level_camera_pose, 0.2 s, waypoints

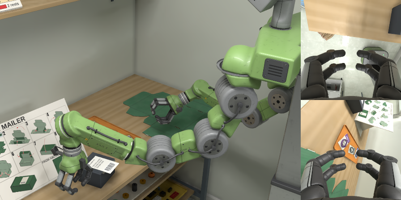R 39 959 1631, -85 50 -17, -50 -86 0, 24, tips 18 -20 131, 18 20 131, -18 20 131, -18 -20 131. L -233 918 1067, 0 100 0, 53 0 85, 24, tips 18 20 131, 18 -20 130, -18 -20 130, -18 20 130. Base. Camera 1091, 1 47 88, 100 -3 0
R510740658415550483450414500024t500500500i500500500m500500500r500500500 L442730517500600500553500585024t500500500i500500500m500500500r500500500 B500500500

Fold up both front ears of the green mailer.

R522739661433570474437429469024
